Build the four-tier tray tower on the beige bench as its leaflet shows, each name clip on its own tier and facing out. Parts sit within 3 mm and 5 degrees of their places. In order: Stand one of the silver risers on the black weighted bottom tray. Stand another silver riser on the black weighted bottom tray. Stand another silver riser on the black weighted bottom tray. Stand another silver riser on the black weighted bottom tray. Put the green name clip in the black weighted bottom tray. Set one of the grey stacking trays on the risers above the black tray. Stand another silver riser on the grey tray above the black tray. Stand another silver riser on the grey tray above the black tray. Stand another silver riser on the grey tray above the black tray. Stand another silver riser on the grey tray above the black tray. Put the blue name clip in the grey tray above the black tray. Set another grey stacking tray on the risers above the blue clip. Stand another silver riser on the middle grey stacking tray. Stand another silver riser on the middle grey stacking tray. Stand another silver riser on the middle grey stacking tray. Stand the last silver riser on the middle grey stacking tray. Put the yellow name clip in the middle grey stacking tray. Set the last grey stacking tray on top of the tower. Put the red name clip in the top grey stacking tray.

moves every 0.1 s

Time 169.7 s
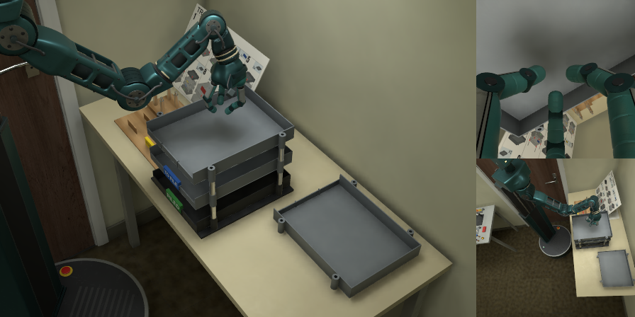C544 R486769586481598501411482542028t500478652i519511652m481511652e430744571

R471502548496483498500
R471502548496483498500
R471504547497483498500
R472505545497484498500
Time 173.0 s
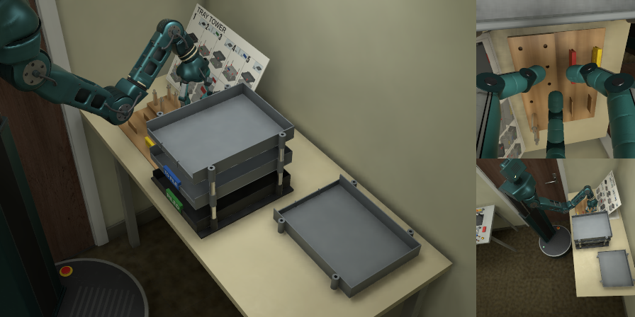C544 R464797622491598485400490498028t500478652i519511652m481511652e413772589

hold
hold
hold
R496503508501499500500
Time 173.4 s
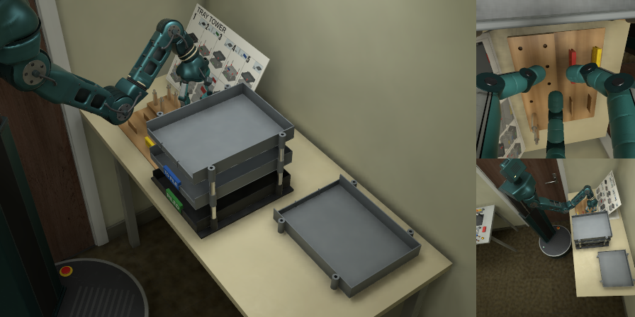C544 R464796622491598485400490499028t500478652i519511652m481511652e413772589

R492505519501497500500
R488508531502494499500
R485510540504492498500
R482511545504492499500
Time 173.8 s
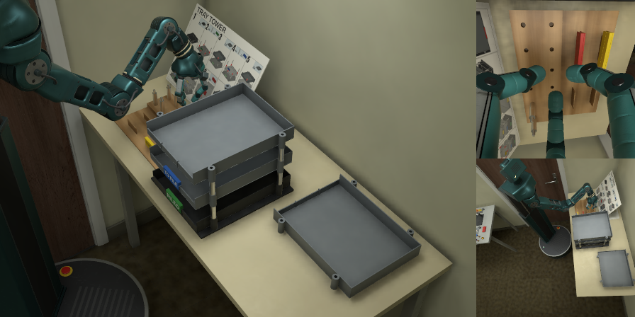C544 R459800635493599488401492490028t500478652i519511652m481511652e409771593

R481512546504491499500
R481513547504491499500
R480513546505491499500
R480513546505490499500
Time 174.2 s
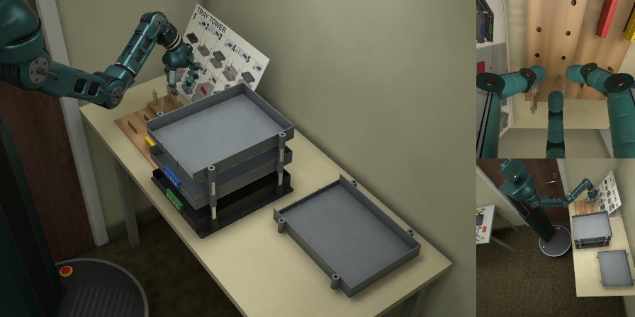C544 R450805655495600492403494476028t500478652i519511652m481511652e405767601

R480514545504490499500
R481516542504491498500
R482518538505491498500
R486516529504492498500
